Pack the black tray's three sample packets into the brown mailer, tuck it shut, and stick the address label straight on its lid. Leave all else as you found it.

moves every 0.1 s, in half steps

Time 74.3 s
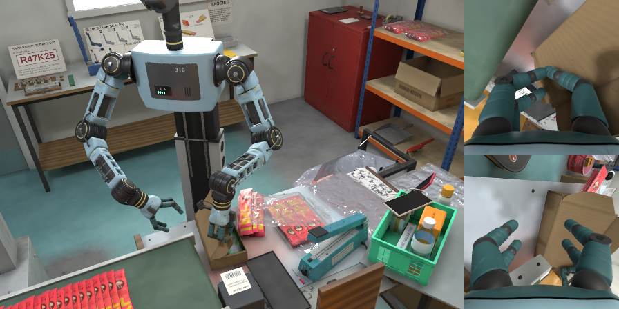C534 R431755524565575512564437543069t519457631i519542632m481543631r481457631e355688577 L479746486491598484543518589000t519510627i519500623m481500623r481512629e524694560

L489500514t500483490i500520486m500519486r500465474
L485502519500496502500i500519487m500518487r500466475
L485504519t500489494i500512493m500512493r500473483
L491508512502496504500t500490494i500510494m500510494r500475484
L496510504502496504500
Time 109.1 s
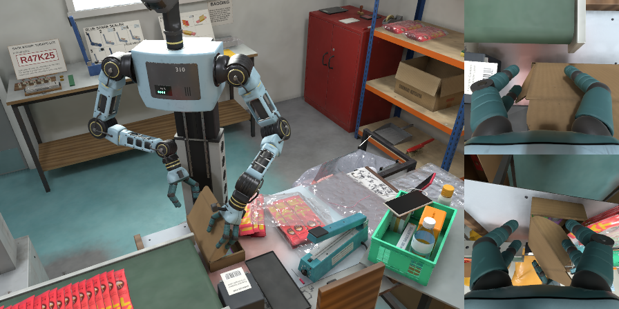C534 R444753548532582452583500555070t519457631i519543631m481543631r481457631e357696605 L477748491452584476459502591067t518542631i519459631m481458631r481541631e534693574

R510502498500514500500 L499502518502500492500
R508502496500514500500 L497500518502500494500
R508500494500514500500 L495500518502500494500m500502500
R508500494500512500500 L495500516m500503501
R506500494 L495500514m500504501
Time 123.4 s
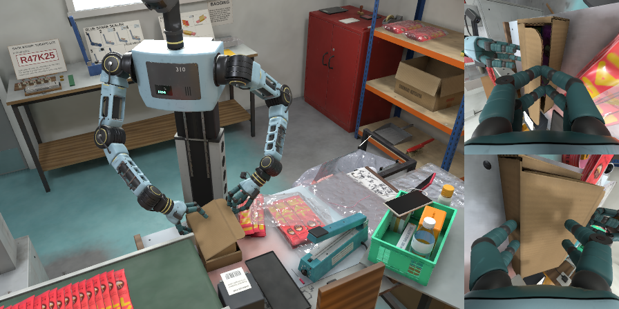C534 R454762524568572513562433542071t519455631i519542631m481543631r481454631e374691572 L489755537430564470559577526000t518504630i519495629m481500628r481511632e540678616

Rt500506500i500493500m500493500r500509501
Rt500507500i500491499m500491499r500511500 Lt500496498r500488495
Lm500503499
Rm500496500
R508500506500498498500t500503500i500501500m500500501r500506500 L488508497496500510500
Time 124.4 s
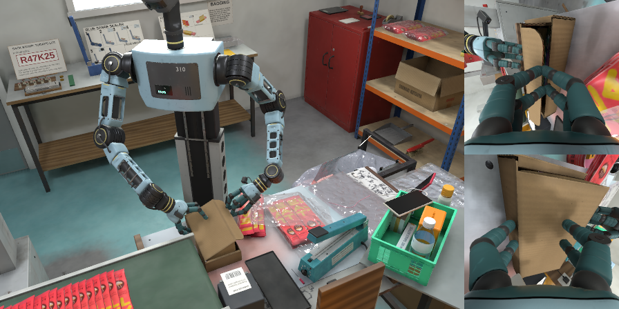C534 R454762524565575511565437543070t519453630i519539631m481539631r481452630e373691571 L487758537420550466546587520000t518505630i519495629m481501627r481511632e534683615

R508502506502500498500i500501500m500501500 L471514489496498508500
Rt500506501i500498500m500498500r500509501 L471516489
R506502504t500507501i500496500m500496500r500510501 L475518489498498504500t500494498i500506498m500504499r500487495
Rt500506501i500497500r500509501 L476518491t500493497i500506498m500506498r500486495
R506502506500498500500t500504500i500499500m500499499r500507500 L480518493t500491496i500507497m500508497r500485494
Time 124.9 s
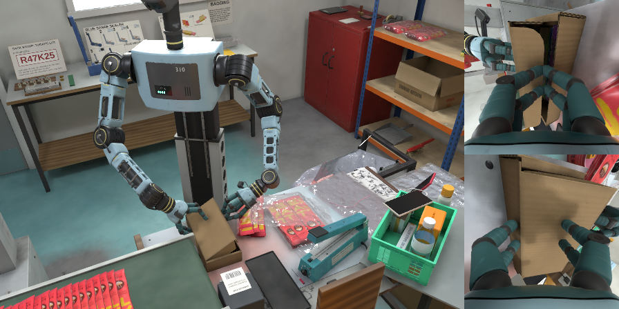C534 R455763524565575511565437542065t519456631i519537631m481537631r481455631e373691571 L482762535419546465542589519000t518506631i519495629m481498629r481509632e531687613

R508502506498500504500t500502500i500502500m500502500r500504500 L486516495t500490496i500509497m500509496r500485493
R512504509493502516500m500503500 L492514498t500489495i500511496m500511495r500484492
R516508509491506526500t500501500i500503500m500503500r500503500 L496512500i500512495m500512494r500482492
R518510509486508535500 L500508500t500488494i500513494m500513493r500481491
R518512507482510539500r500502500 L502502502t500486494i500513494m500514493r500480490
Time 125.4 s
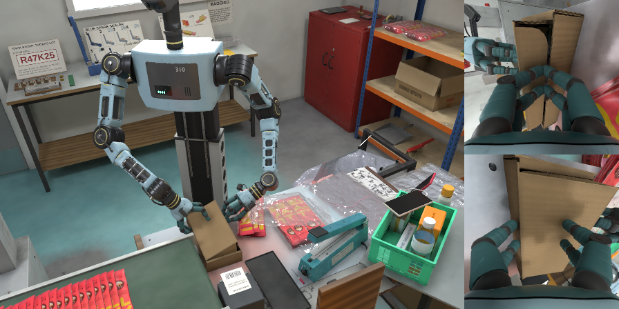C534 R456764524553585505575451544067t518456631i519539631m481540631r481455631e373690570 L482764534419547465543588519000t518507632i519497629m481498629r481509632e529689611

R516512505482510537500i500503501m500502500 L512496505500500496500t500485493i500514493m500516492r500480489
R514512503484508533500 L520490509504500490500t500491496i500505498m500507497r500488494
R510514502484508531500 L523480511509500478500t500495498i500499500m500501499r500494497
R508512500485508529500 L523472513514500469500t500496498r500494497
R504510500487506525500i500501500m500502500 L516470509516500465500i500501499m500501499r500494497
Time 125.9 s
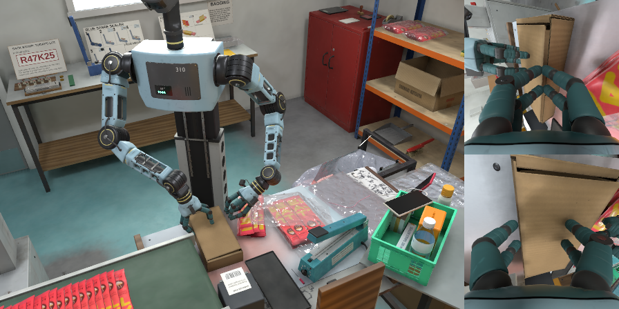C534 R458766525532594493586474543070t518457631i519543631m481541631r481456631e379690568 L486762536426559468554581523000t518506632i519494630m481497630r481509632e534684614

R504508500489504519500 L506472504514500467500e558458497
L500480500509498478500i500502499e540472492
Ri500499500 Lr500495498e520486495
hold
Ri500498501 Lr500496498
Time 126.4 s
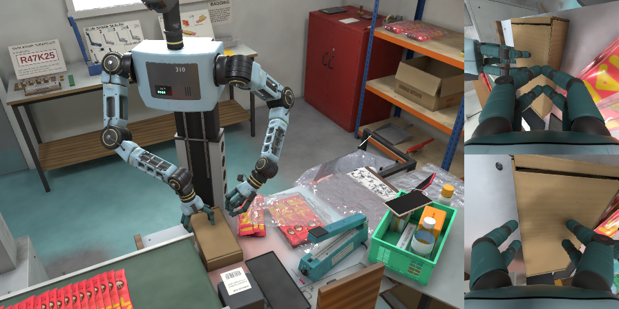C534 R458766525527596490588480543071t518457631i519544631m481543631r481456631e381690568 L487759537434569471563572528000t518506631i519493630m481496630r481509631e542679613

L500500502t500498499i500502499
hold
Lm500502499
R498502500t500506500i500492501m500494500r500507501 L498500498500502498500
R492496498t500512500i500487500m500488500r500513500 L499496484498514490500t500503499i500496500m500496500r500501499
R486488495t500512500r500503500 L496490464495526480500t500514500i500487501m500485501r500511500
R478480493500500498500t500498500m500488500r500499500 L495486442492542468500t500520500i500481501m500478501r500518500
R472478493504500492500i500488500m500488500 L491482428488552455500
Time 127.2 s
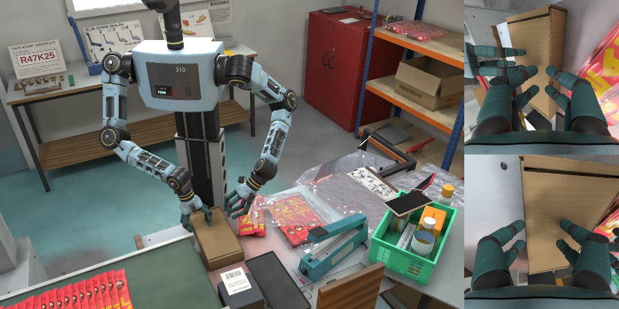C534 R456765524526596489588481543051t518467631i519534631m481531631r481462631e379689567 L487758532437574478572567518018t518518631i519483630m481485631r481517631e545680606

R474484495509498484500i500488500m500488500r500496500 L492480420485558447500m500489500
R478494497511498477500i500488500m500494500 L494480418483558443500r500504500
R482500501511498473500i500494500m500494500 L496482418481558443500e493524390
R486502503513498473500i500495500 L496482420477556441500t500499500
R486504503513498473500t500507500i500492498m500490497r500510500 L494482422475554441500i500500501
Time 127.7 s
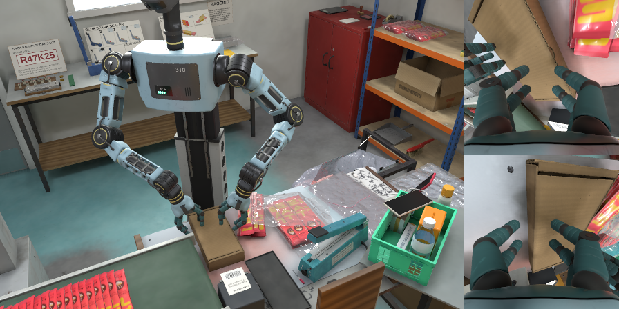C534 R453763523540591497583464542045t518460631i519521631m481520631r481458631e372689569 L486755515463592489591533476037t518527631i519474631m481474631r481526631e546684583

R486502503513498471500t500521496i500473488m500473487r500532494 L492482424471552439500m500501500r500499500
R486504503513498471500t500510500i500499500m500501500r500510500 L492484424467550438500i500501500
R486502501511498471500t500512500m500507502r500512500 L490486425465548438500i500501500
R486504501511498471500t500508502r500501502 L489488429461544438500
R488504503511496473500t500506501 L491490432457542438500
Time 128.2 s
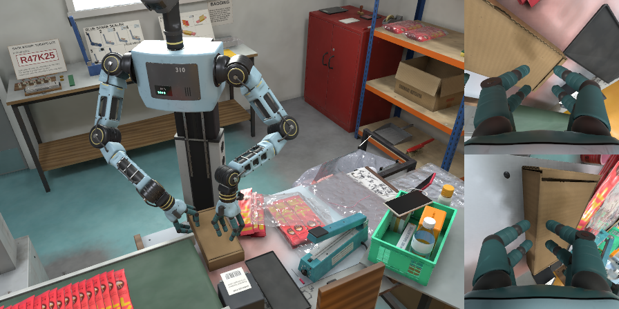C534 R450764524558581506573444539022t518478631i519515630m481515630r481477631e369690572 L485753499500596473580484442035t518525631i519475631m481475631r481525631e539688566

R490506504509498476500t500504500r500504500 L491492434453540440500
R494508504507498484500t500507498i500490497m500490497r500512497 L491496436451540440500
R498512504504500490500t500517492i500474488m500474488r500527488 L491500437449538441500
R500512502502500496500t500504499i500495499m500495499r500506499 L491504439447536441500
R500514504t500495502i500509503m500509503r500493503 L491510443446534447500
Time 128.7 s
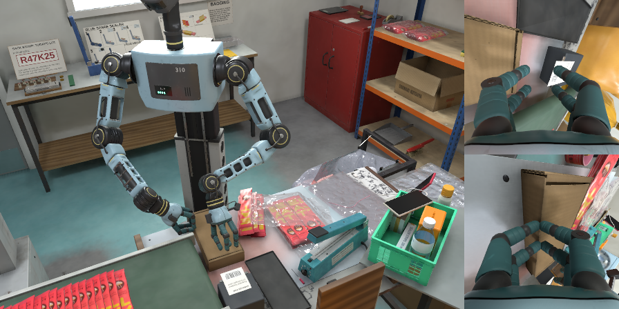C534 R449766524567573511566434537000t518491627i519504626m481505626r481493627e371691573 L485752483527575439544434439035t518525631i519475631m481475631r481525631e531691559

R502512502m500513505 L492516452450530454500
R502512502i500513504 L494522462460524466500
R502508502t500498501i500509502 L495528474473516477500
Ri500507502 L497524486485510487500
hold
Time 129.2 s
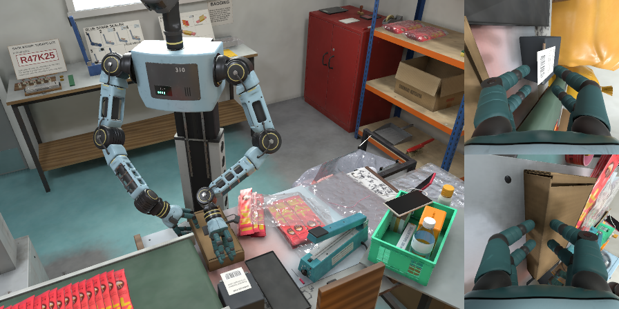C534 R450768524567573511566434537023t518482631i519521631m481517631r481482631e373692573 L484755474531548418517412455035t518525631i519475631m481475631r481525631e523693557

Ri500502501
Ri500500501
R500500502i500499500 L500500504
Ri500498499
Ri500497499
R500500502i500496499
Ri500496499
Ri500495499
Ri500494499 L502504494t500495500i500505500m500505500r500495500
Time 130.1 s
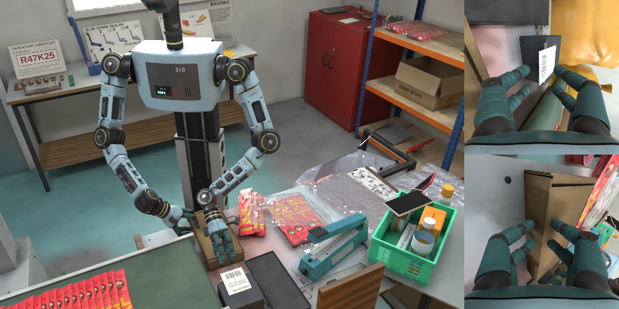C534 R450768524567573511566434536023t518482631i519522632m481517631r481482631e373692573 L484756474531547417516412455035t518525631i519475631m481475631r481525631e523693557

Ri500494498 L507514480500498500500
Ri500494498 L512520469t500495500i500505500m500505500r500495500
Ri500493498 L514524463t500495500i500505500m500505500r500495500
L514520465t500495500i500505500m500505500r500495500
L514514465t500495500i500505500m500505500r500495500
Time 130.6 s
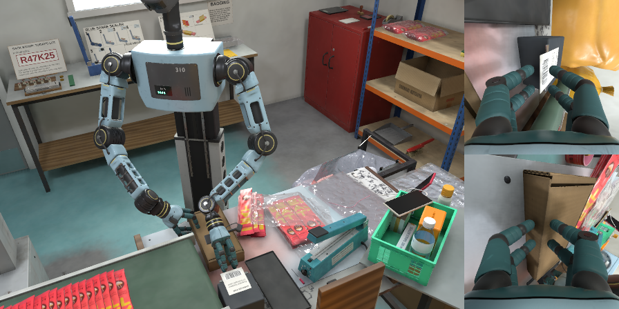C534 R450768524567573511566434536022t518482631i519520631m481517631r481482631e373692573 L486760468531547418516412456020t518518631i519482631m481482631r481518631e519693554

Ri500493498 L511508471t500495500i500505500m500505500r500495500
L509504476t500495500i500505500m500505500r500495500
Ri500492498 L507502484t500495500i500505500m500505500r500495500
Lt500495500i500505500m500505500r500495500
Lt500495500i500505500m500505500r500495500
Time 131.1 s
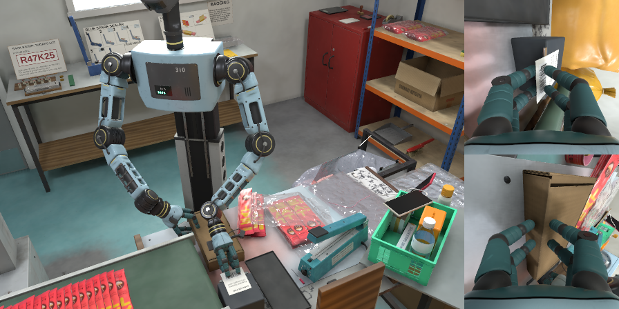C534 R450768524567573511566434536021t518482631i519519631m481517631r481482631e373692573 L488762463531547418516412456006t518510631i519489631m481489631r481511631e517693552

Lt500495500i500505500m500505500r500495500
Ri500492498 Lt500499500i500505500m500505500r500495500
Lt500498499i500502499m500501499r500498499
Lt500495497i500506497m500506497r500494497
Ri500492498 Lt500491496i500510495m500510495r500489494
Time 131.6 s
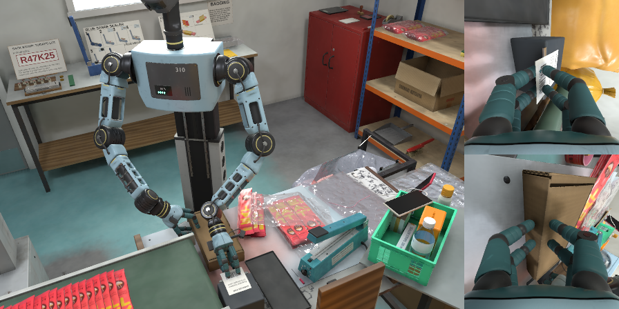C534 R450768524567573511566434536021t518482631i519519631m481517631r481482631e373692573 L488761463531547418516412456000t518508631i519492631m481492631r481508631e517693552

Lt500491496i500512494m500512494r500487493
Ri500491498 Lr500488494
Lm500510495
Li500510495
Ri500491498 L498500502
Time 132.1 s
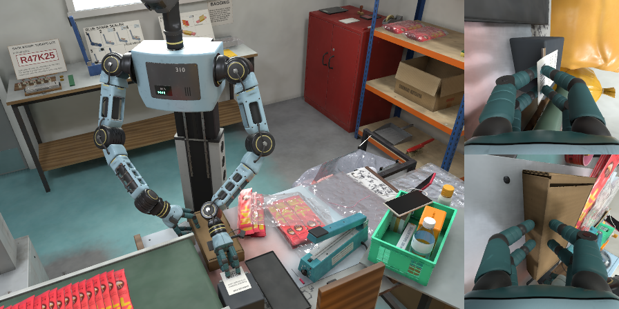C534 R450768524567573511566434536021t518482631i519519631m481517631r481482631e373692573 L488761463531547418516412456000t518507631i519494630m481494630r481507630e517693552

L498490504
L498476506
Ri500491498 L495460512
L491446520502500502500
L488436531504500502500
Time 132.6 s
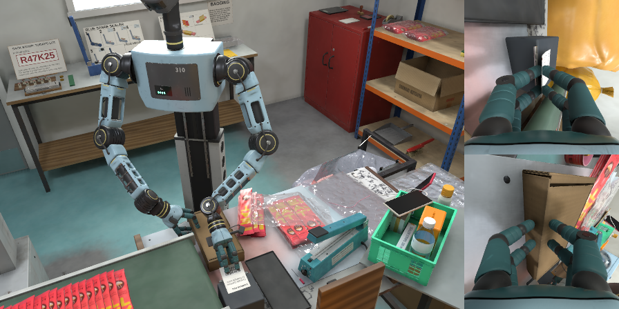C534 R450768524567573511566434536020t518482631i519519632m481517631r481482631e373692573 L487756464531548418517412455000t518506631i519494630m481495630r481507630e521692553

L484432545508500502500
Ri500491497 L477446571510500504500
L471466597512500505500
L466482615514500505500
L464492622514498505500
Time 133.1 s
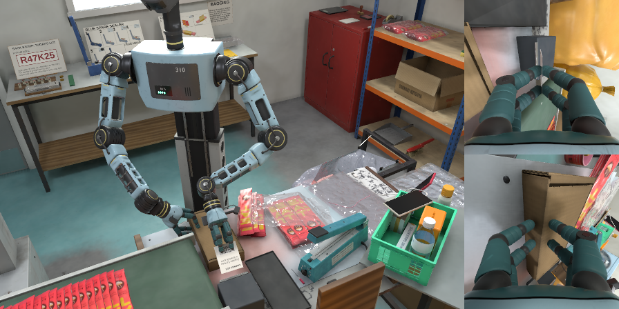C534 R450768524567573511566434536020t518482631i519518631m481517631r481482631e373692573 L483746480529555421519416449000t518506631i519494630m481495630r481507630e529691558

Ri500491497 L462496626516498505500
L462498626516498505500
L462500626516498505500
L464504622516498505500
L467510605516500505500
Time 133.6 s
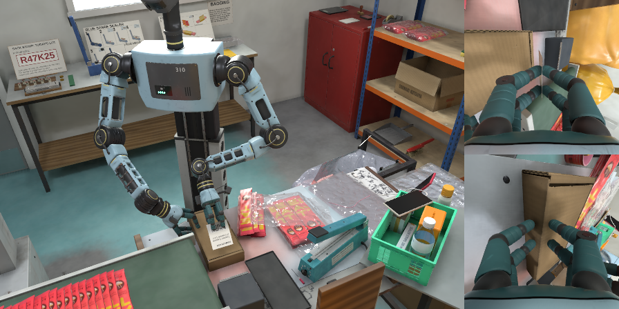C534 R450768524567573511566434536020t518482631i519518631m481517631r481482631e373692573 L475746505527564428523423440000t518506631i519494630m481495630r481507630e531693568

L472516581514500505500
L482514549510500504500
Lt500492496i500509496m500508496
hold
hold
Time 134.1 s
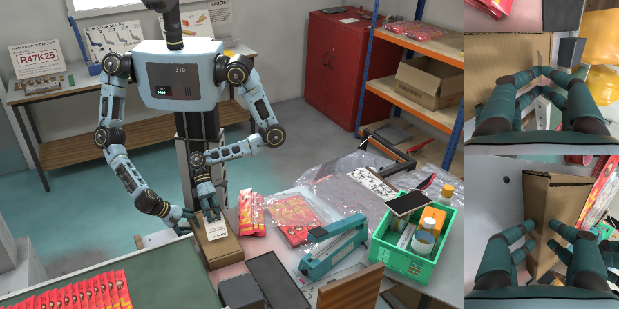C534 R450768524567573511566434536020t518482631i519518631m481517631r481482631e373692573 L472749516525570433525428435000t518506630i519494630m481495630r481507630e530695572

hold
L496512510506502498500
L493524520514504499500
L489536529518504499500
L488540533518504503500
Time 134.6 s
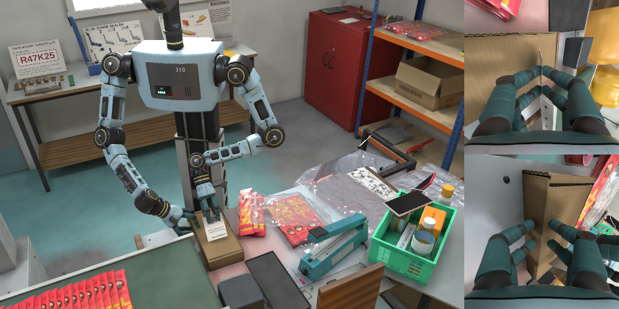C534 R450768524567573511566434536020t518482631i519518631m481517631r481482631e373692573 L471752518525573437523432430000t518506630i519494630m481494630r481507630e529695572

Ri500490497 L488544531520502507500
L491546526526500509500
L495542514533500512500
L498534504539500516500
L502522496543500518500
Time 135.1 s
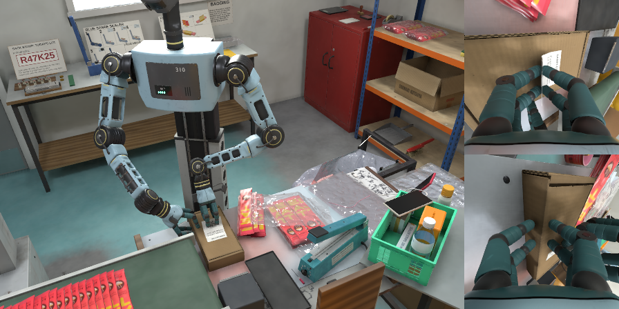C534 R450768524567573511566434536020t518482631i519518631m481517631r481482631e373692573 L469761523519586452527448419000t518506630i519494630m481494630r481507630e529695572

L502512494545500518500
L502506492545500518500
Ri500490496 L502502490547500518500
L502500490547500518500
L505500488547500518500
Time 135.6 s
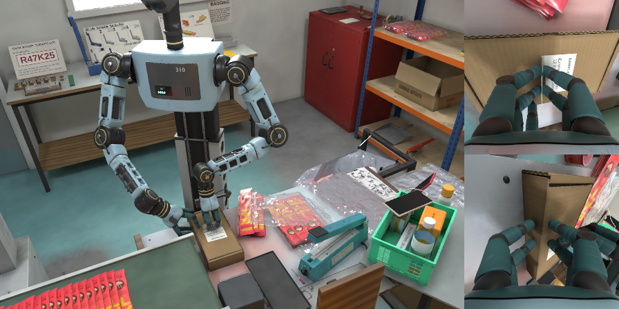C534 R450768524567573511566434536019t518482631i519517631m481517631r481482631e373692573 L469764522507598483531481407000t518506630i519494630m481494630r481506630e531693567

Ri500491497 L505498488545500518500
L505500488545500518500
L504500490547500518500
Ri500492498 L504502490547500516500
L504504490547500516500
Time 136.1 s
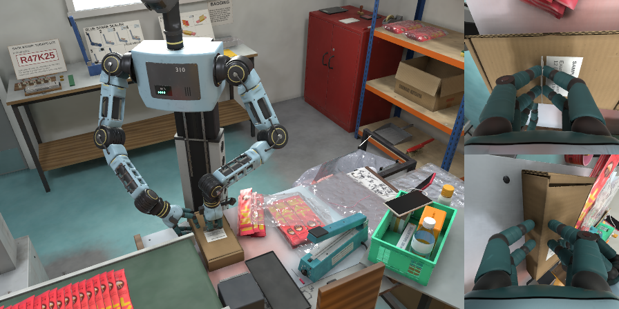C534 R450768524567573511566434536019t518482631i519517630m481517631r481482631e373692573 L470764520494599516531517407000t518506630i519494630m481494630r481506630e529692560

L502506490543500516500
Ri500492498 L502506494529500511500
L500506498516500507500
hold
hold
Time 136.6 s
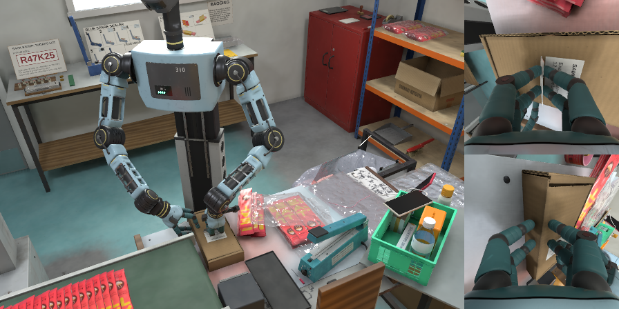C534 R450768524567573511566434536019t518482631i519517631m481517631r481482631e373692573 L470765519486592536529538412000t518506630i519494630m481494630r481506630e525692556

hold
Ri500493499
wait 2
L500498500484496493500t500496499i500505498m500504499r500495498
Ri500494498 L500494496473492487500t500499500i500499500m500499500r500499500
L502492496475492487500t500502500i500498500m500498500r500502500
